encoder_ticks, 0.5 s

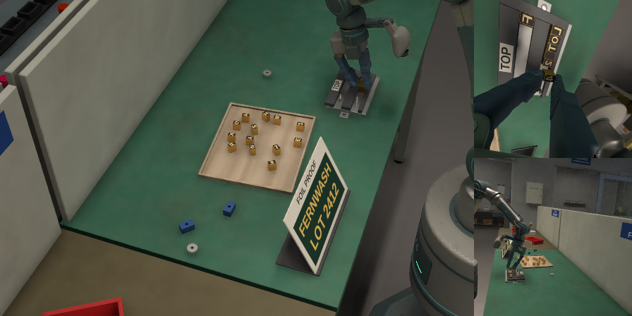R joints 53 25 105 -10 64 -118, 276 -389 64, -27 11 -96, -90 32 29, 18. Torso joints 39. Base. Camera 547 1064 1225, 3 -71 -70, -100 -2 -3
2652,2332,3248,1939,2780,706,18,39,0,0,2048

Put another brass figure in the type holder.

2653,2350,3256,1938,2755,715,10,39,0,0,2048
